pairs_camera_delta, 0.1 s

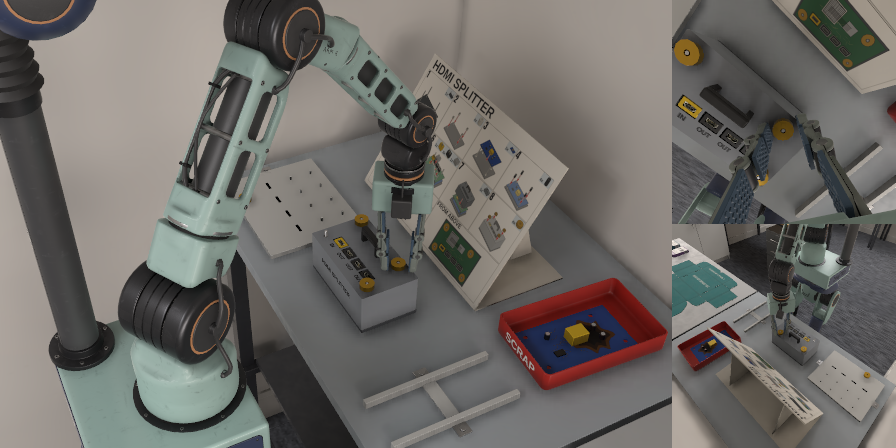R 108 57 1507, 0 76 65, 99 7 -9, 34. Base. Camera 1970, 0 -77 -64

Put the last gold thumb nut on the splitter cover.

position x=-1 y=-7 z=-5 rotation rx=+0.0 ry=-0.4 rz=-0.3 | base forward=+0 left=+0 turn_left=+0.0
